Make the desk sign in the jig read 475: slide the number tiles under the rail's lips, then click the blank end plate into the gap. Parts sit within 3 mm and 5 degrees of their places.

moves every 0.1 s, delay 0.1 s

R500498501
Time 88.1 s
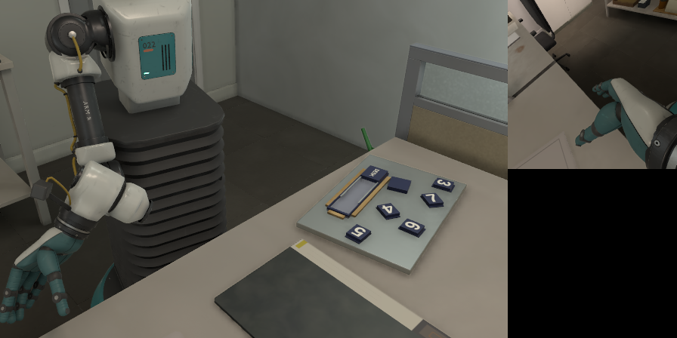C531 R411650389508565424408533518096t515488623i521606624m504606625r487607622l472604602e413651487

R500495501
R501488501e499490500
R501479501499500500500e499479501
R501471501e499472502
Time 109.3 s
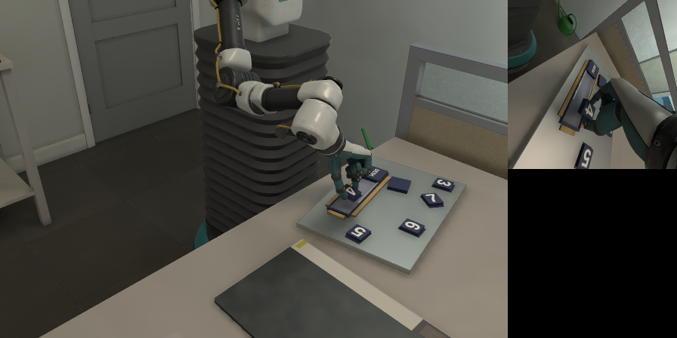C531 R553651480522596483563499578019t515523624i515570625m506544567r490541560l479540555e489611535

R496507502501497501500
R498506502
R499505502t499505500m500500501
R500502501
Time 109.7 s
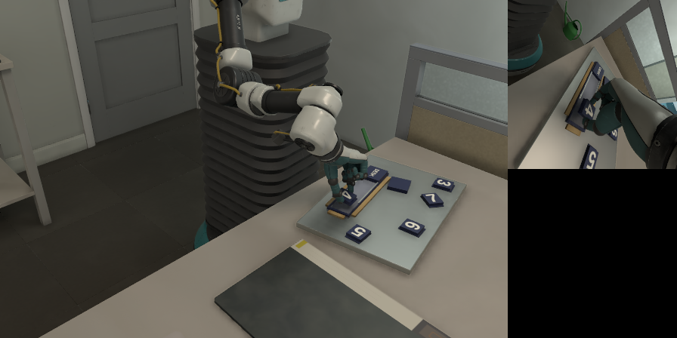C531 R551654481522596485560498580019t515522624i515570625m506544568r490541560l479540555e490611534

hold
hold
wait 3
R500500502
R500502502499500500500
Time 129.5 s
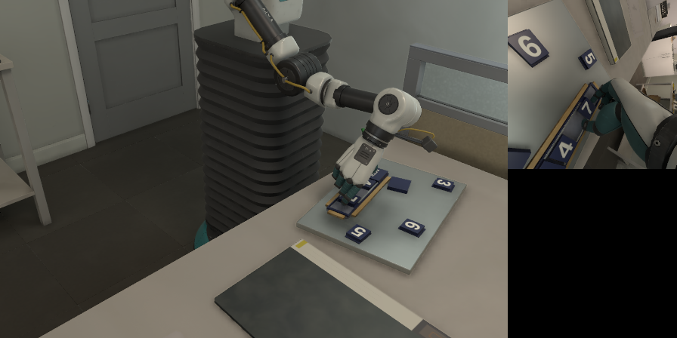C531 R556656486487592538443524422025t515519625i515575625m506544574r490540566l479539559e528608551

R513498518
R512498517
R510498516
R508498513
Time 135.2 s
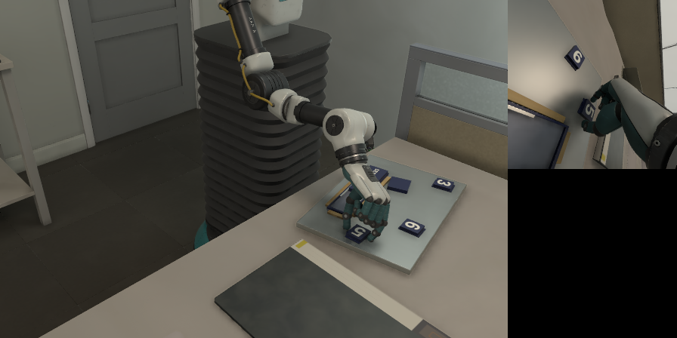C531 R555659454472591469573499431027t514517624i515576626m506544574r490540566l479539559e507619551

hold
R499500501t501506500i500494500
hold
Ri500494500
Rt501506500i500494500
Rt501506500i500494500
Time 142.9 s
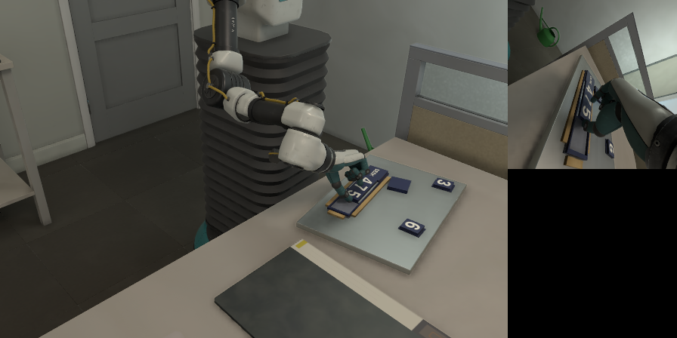C531 R558656489547588496557473578026t514518624i515575626m506544571r490540563l479540557e482614537

R501499502
hold
Rt501502500
hold
Rt501503500
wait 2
R500498501t502495501i500507500m500500502r500500501l500500502
R499497500t502494501r500500502
R499496499t502493501m500500503
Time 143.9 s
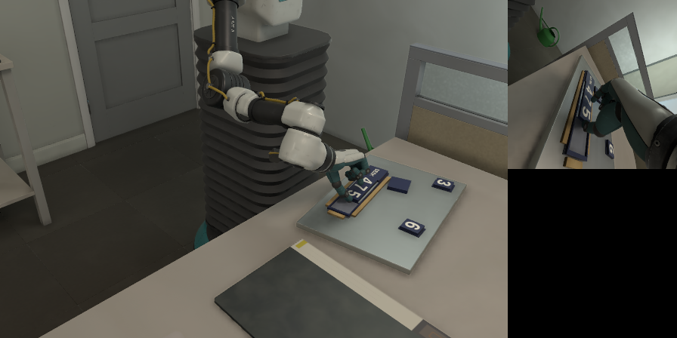C531 R558656489547588496557473578031t515515625i515580626m506544572r490540564l478539558e482614537

R498494498t502494500r500500502l501500501
R500489500500501501500
R503485502501503502500t500499500
R508486505502508505500t499501500
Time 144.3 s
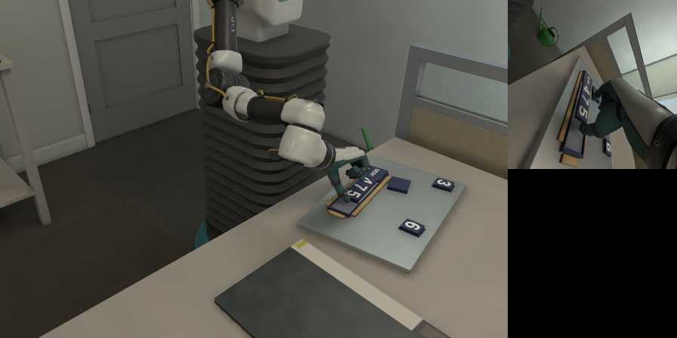C531 R558653489546589496559473577038t516510625i515582626m506544574r490540566l479539559e482613537

R513490506503513507500
R519494508505518510500
R523497510508522513500
R526497510511526514500t500501500
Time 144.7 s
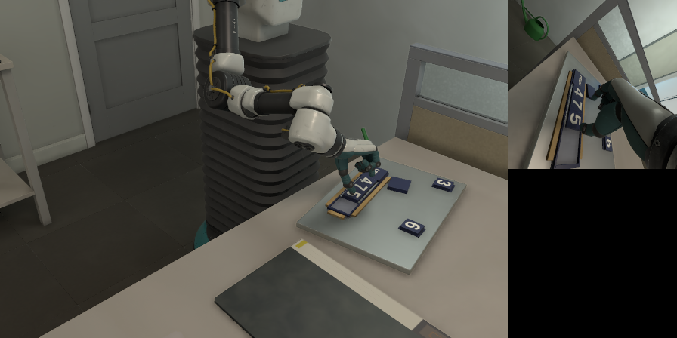C531 R563651491534594493575477562037t515511625i515582626m506544574r490540566l479539559e483616540

R528497510513528514500
R527498509515529512500
R528498509516530511500
R526498509517530509500
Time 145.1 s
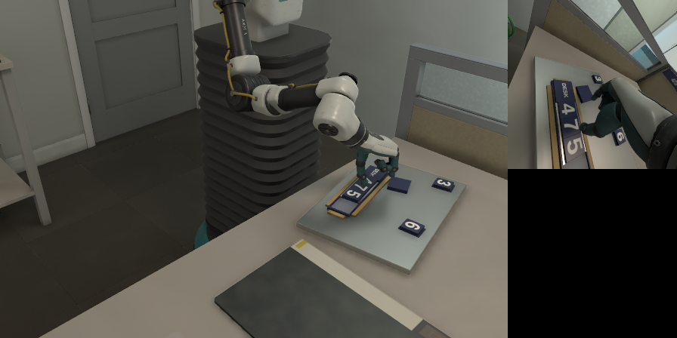C531 R574651495515599503596485523036t515512625i515582626m506544574r490540566l479539559e496620547

R526498509518531507500
R523499508518530504500
R521499507517527502500
R517501506514522501500
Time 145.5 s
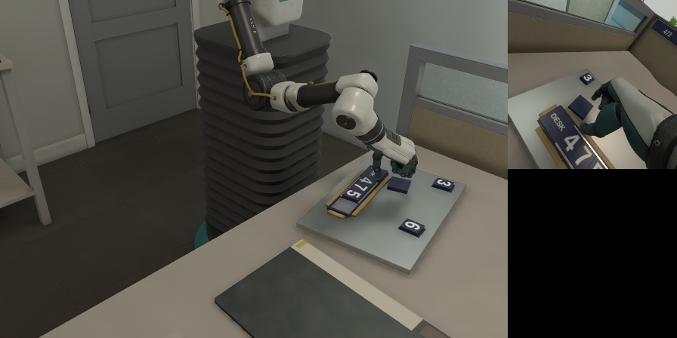C531 R584651498511597523597494479036t515512625i515582626m506544574r490540566l479539559e507620553

R513501505510517500500
R507504504506511499500
R503506503503506499500
R501506502
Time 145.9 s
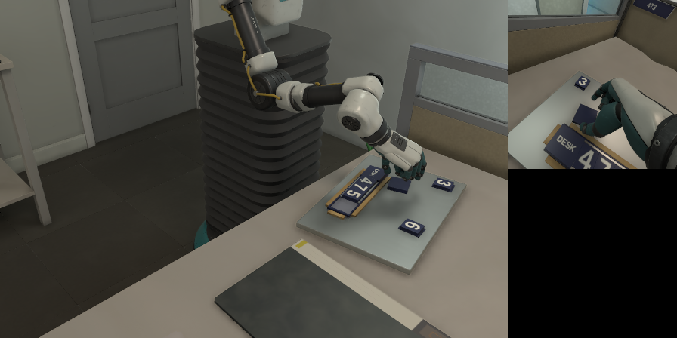C531 R589653500518593533590498457036t515512625i515582626m506544574r490540566l479539559e510621556

R501504501
R500501501500500500500
hold
hold
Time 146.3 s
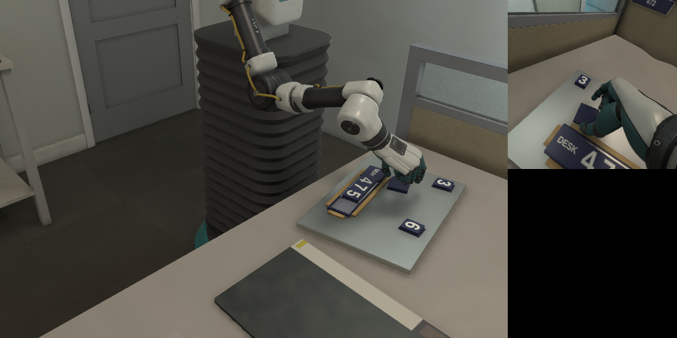C531 R589654500518593533590498456036t515512625i515582626m506544574r490540566l479539559e510621556

hold
R500499501
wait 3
R500500502
R500503502
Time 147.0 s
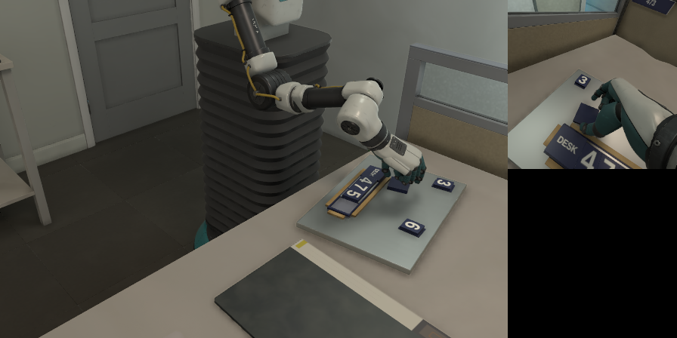C531 R589654500518593533590498456036t515512625i515582626m506544574r490540566l479539559e510621556

R500506501
R501507501501500500500
R501505500
R502502500
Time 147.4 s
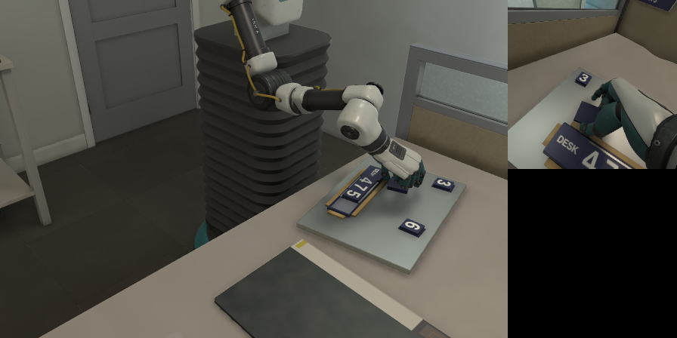C531 R589658500518592534590498456036t515512625i515582626m506544574r490540566l479539559e510621556

R504501499
R506501499
R508501498t498503499
R508501498
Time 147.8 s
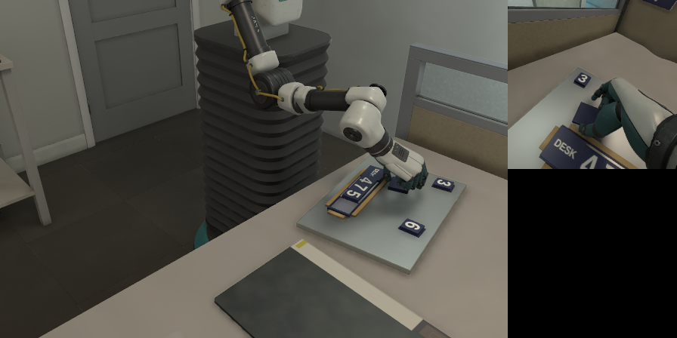C531 R591658499518592534590499457037t516510625i515582626m506544574r490540566l479539559e513619555

R507499498t498503499
Rt498502500
R502499501t498502500
R501499501
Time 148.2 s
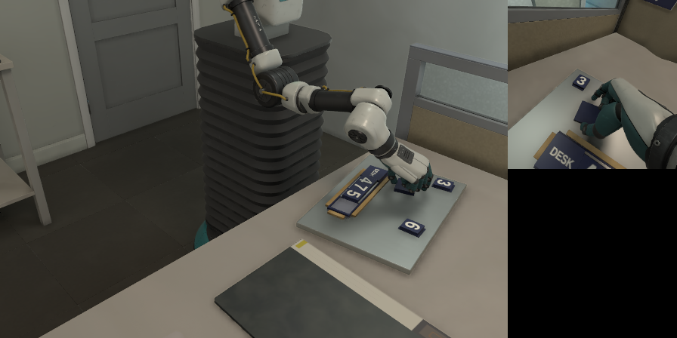C531 R593658498518592534590499456036t515512624i515582626m506544574r490540566l479539559e514618554

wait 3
R498499501
R497499502t499501501
R497500502
R498501502
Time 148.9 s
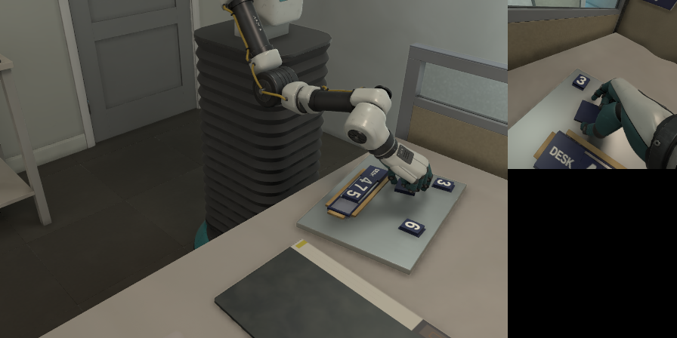C531 R593659498518592534590499456035t515513624i515582626m506544574r490540566l479539559e514618555

R499501501t501499500
R499501501
hold
R500501502
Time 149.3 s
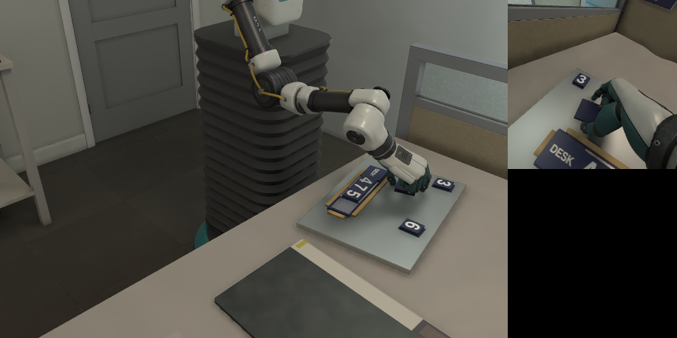C531 R592659498518592534590499456034t515513625i515582626m506544574r490540566l479539559e513619555

R500501502t500498500
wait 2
Rt499504500i500495500
hold
Ri500495500
Rt499504500i500494500
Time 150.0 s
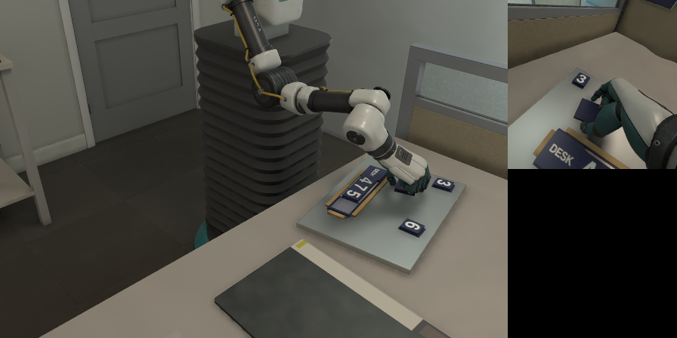C531 R592659498518592534590499457032t516514625i515578626m506544574r490540566l479539559e513619554

Rt499504500i500494500
Rt499505500i500494500
Rt500503499i501497499
Rt500507499i501495499m500500497r500500497l500500498
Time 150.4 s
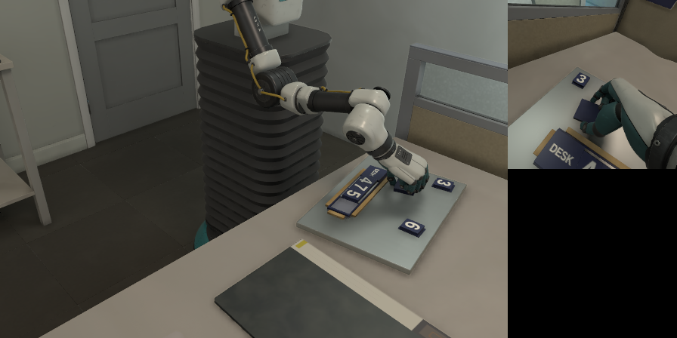C531 R592659498518592534590499456030t516514625i515574626m506544574r490540566l479539559e513618554

R500500502
R500496502i500495499m500500497r500500497l500500497
R500491502m500500497r500500497
R501483502t500507499i500494499m500500497r500500497l500500498
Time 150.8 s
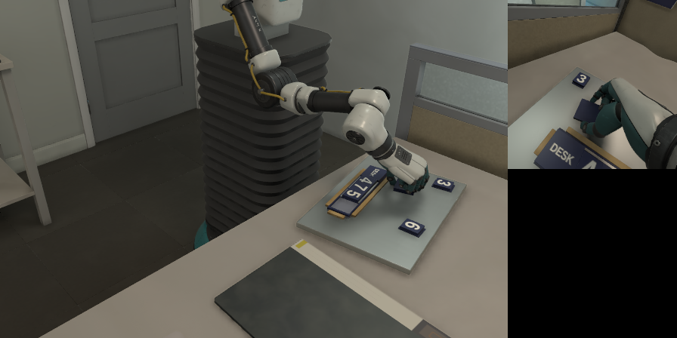C531 R592659498518592534590499456029t516514624i515574625m507544571r490540563l479539557e513619555

R498479500m500500497l500501498
R493480498499501500500
R485486494499502501500m500500498r500501499l500501498
R478492491500503502500
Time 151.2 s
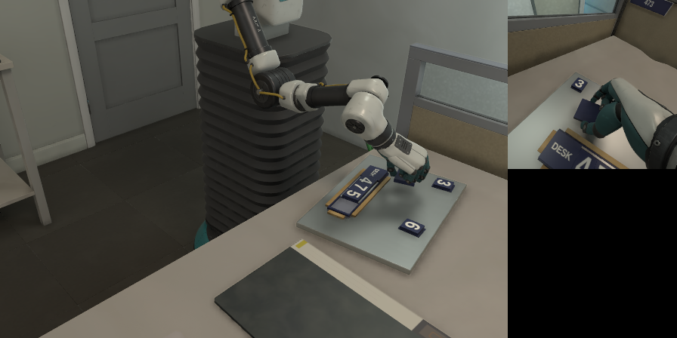C531 R590652498518593533590498456029t515515624i515574625m507544568r490540560l479540554e512619554

R469496486500503502500
R462497483499504502500r499501499
R457498480499505503500
R454498479499506503500
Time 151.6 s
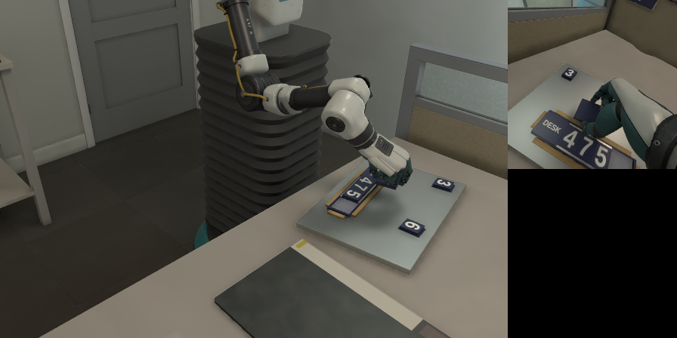C531 R577651491517593531587501451029t515515624i515574625m507544567r490541559l478541553e503620551

R455498479500506503500
R458498481500505503500
R464499484499504503500
R472500487499503502500
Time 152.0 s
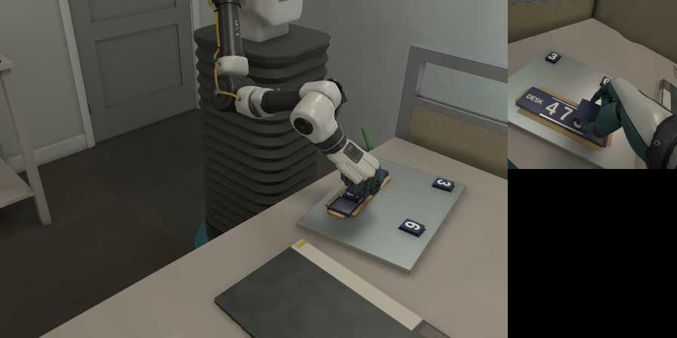C531 R558651482515594530583504444029t515515624i515574625m507544567r490542559l478541553e487619545

R481502491500502501500
R488505496500502501500
R494506499
R499504500
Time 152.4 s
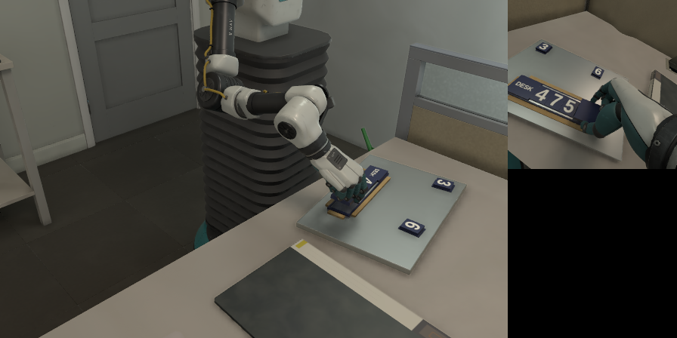C531 R551653478515595529581505441029t515515624i515574625m507544567r490542559l478541553e479618543

R500502501
hold
hold
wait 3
R500500501
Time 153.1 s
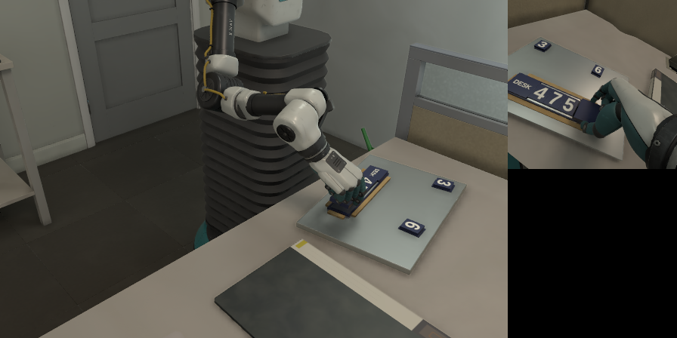C531 R551654478515595529581505441029t515515624i515574625m507544567r490542559l478541553e479618543

R500502501
R500504502
R500505502
R501503502
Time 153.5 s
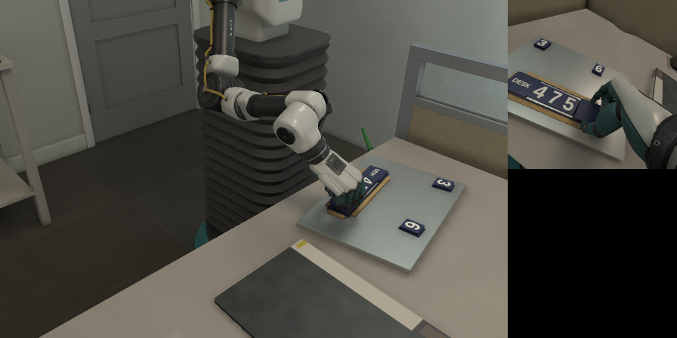C531 R551656478515595529581505441029t515515624i515574625m507544567r490542559l478541553e479618544

R502501502
R503499502
R503499501
R502499501500500499500
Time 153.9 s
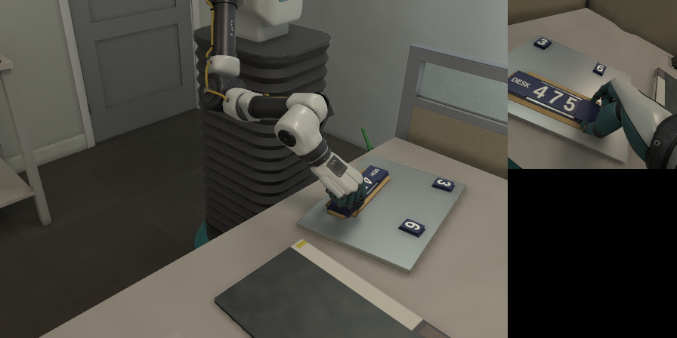C531 R552657478515595529581505441029t515515624i514574625m507544567r490542559l478541553e480619544

R501499501500500497500
R499500501501499495500
R498500501502500493500
R498500501502500493500
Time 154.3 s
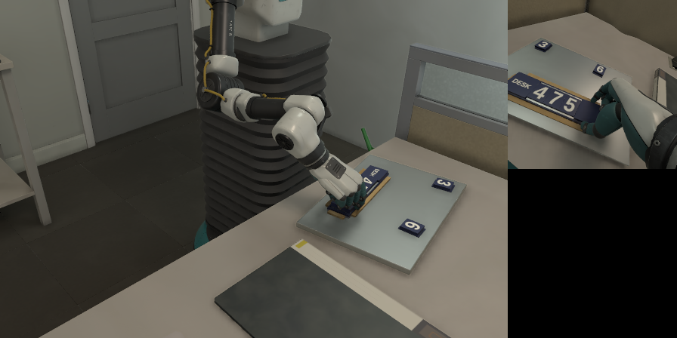C531 R552657478519593530581502442029t515514624i514573625m507544567r490542559l478541553e479618544

R499499501501500495500
hold
hold
hold
hold
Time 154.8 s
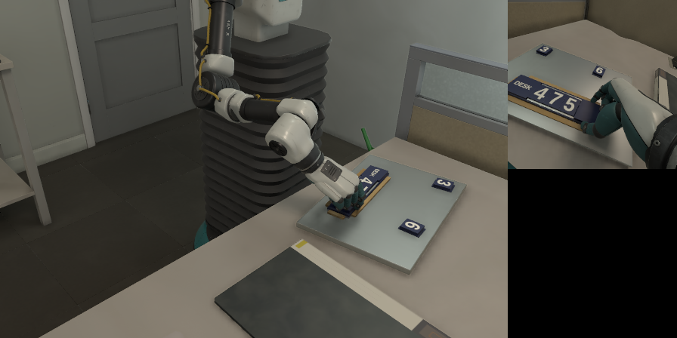C531 R552658478524592531581498442029t515514624i514573625m507544567r490542559l478541553e475618543

Rt501503500i501497500
Rt500499500i500499500
Rt500498500i500502500
Rt500496500i500504500
Rt500496500i500505500
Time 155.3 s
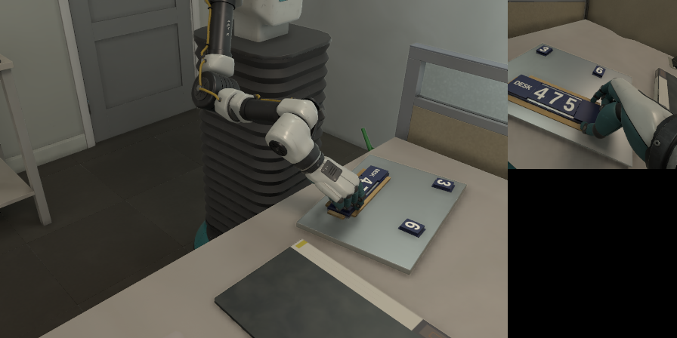C531 R552658478524592531581498442031t515513624i514574625m507544567r490542559l478541553e475618543

Rt500496500
Rt500497500
Rt500497500
hold
R499498501
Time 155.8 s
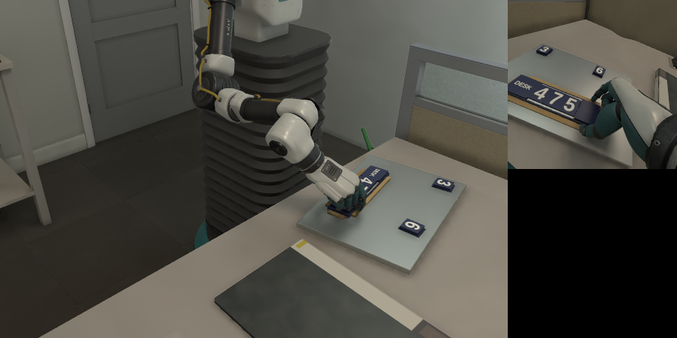C531 R552658478524592531581498442038t515508624i514579625m507544567r490542559l478541553e475618543

Rt499500500i500501500
Rt500504500i500503500m500500504r500500502l500499502
R500497501m500500506r500500503l500499504
R500495501m500500506r500500504
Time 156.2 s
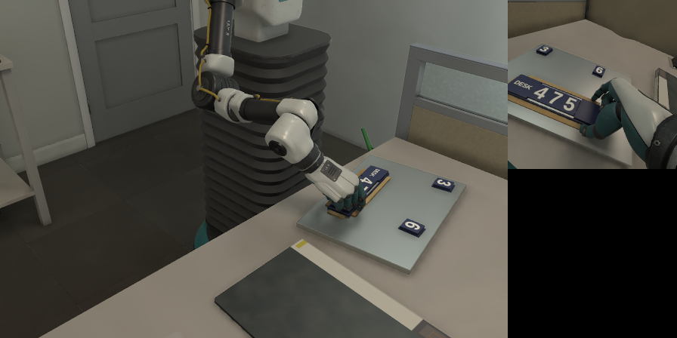C531 R551658478524592531581498442038t515509624i514581625m507543569r490541560l478540554e475618543

R500491502l500500503
R500486502499500499500m500500502r500500502
R499484502495500499500i501500500r500500502l501500502
R498484502490501498500
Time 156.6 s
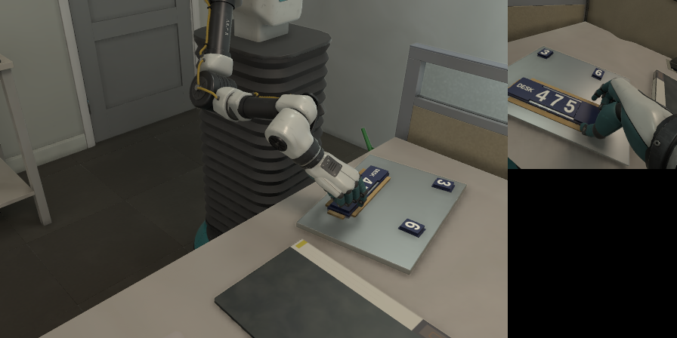C531 R551653478525592529581496442036t515511624i515582625m507543574r490541564l478540558e473617543

R498488504485501497500r500499501
R498492505480502495500r500499501l500499501
R498496506478503495500
R498498506479504495500
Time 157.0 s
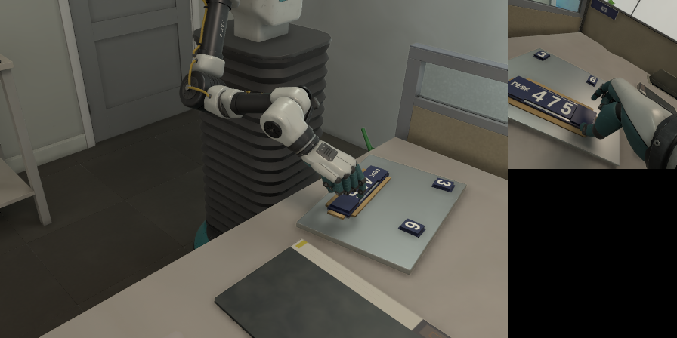C531 R551650478530595507579479443036t515511624i515582625m507543574r490541565l478539559e467619548

R499498505484503496500
R500499503
R500499501496501499500
R500499501497501499500
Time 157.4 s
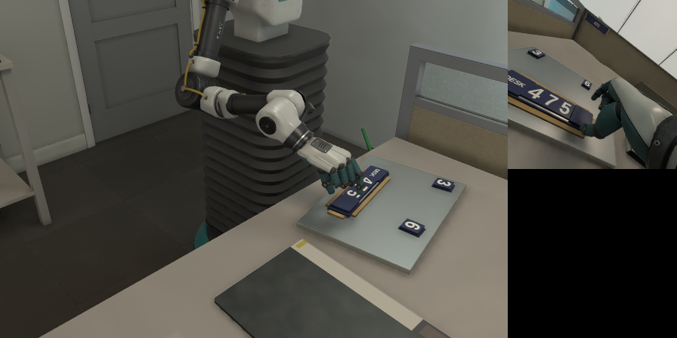C531 R550650479534593489576465445036t515511624i515582625m507543574r490540566l478539560e463623557

R500499502497501499500
hold
hold
hold
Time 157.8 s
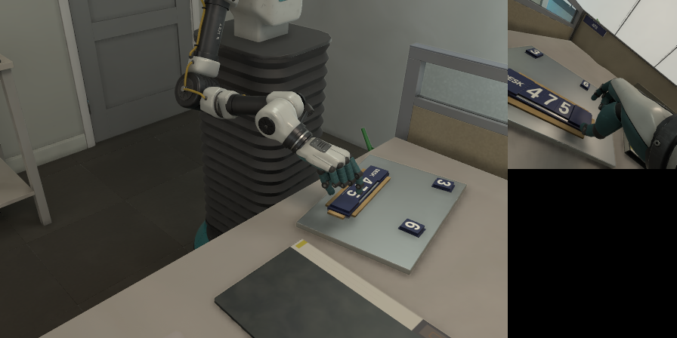C531 R550650479535592485575463446036t515511624i515582625m507543574r490540566l478539560e462624558

Rt504503501i500504500m500500501
Rt530519499i501519498m499499515r500499507l501500501
Rt551542486i505541489m497528545r499507532l500500514
Rt550562468i508551477m497581545r495547553l493523540
Rt520570455i508538479m499602516r493592534l482563537
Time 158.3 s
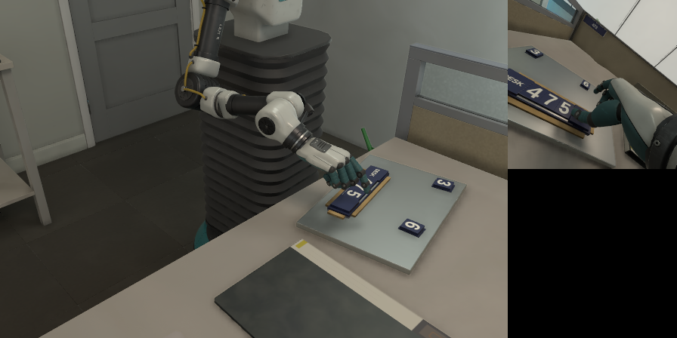C531 R550650479535592485575463446030t556537619i518611620m505553607r489541586l479538568e462624558

Rt490557461i507519485m501579487r494592503l481579513
Rt484532477i504507494l485559490
Rt491510493i501499501m500508494l496521490
Rt498493506i494478517m499480512r500495503l499504497
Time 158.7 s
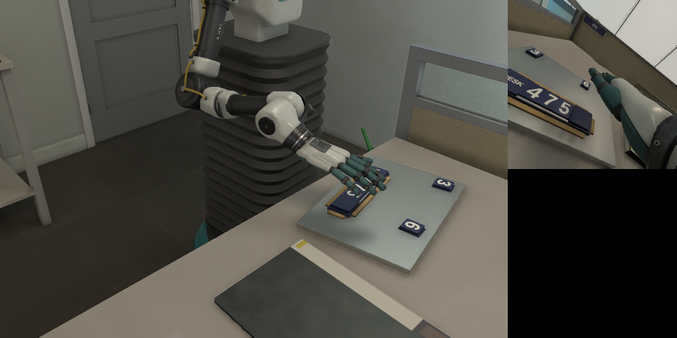C531 R550650479535592485575463446026t560602575i526640601m505647608r483637604l459616592e462624558

Rt494478513i491445527m499432515r502455517l502480511
Rt483465513i492422520m501403483r506413498l510444508
Rt470456502i497430506m503422455r507414461l518426479
Rt472463495i501457497m502463452r505448451l515444460
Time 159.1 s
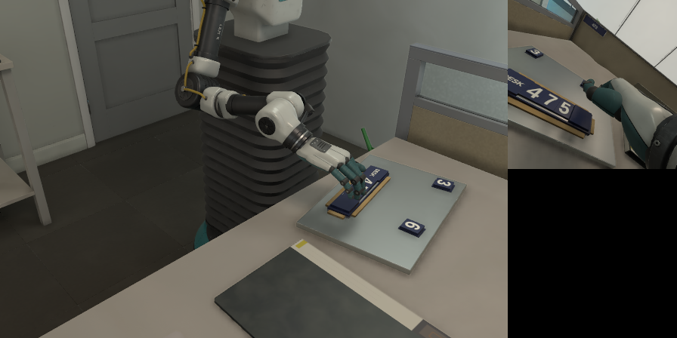C531 R550650479535592485575463446000t548577588i516576629m504562612r487571615l465578604e462624558

Rt479476496i501485497r502485467l510478461
Rt490488496i500496499l503498482
Rt495498496r500500494l501501493
R500500501t498499496i500498499
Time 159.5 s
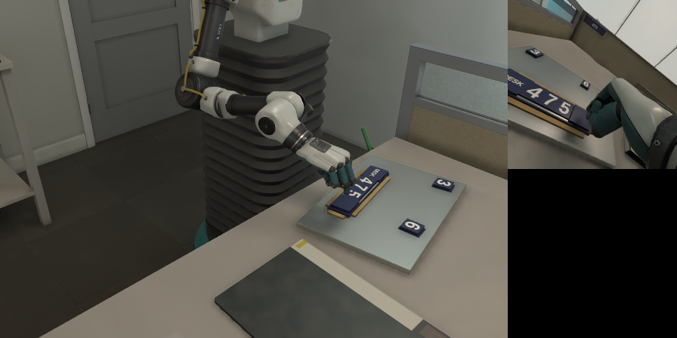C531 R550650479535592485575463446000t523545583i517549625m506544574r490539571l477539561e462624558

R501502501499500500500t499499498
R501505501t499499499
R501508501i500499500
R500511500499501500500i500500501
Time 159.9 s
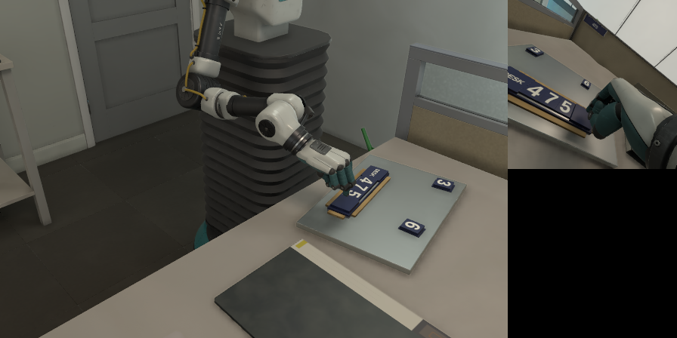C531 R550652479535592485575462446000t522544580i517548624m506544574r490540567l478539559e463624559

R500511500
R501510501
R501509501
R500508501
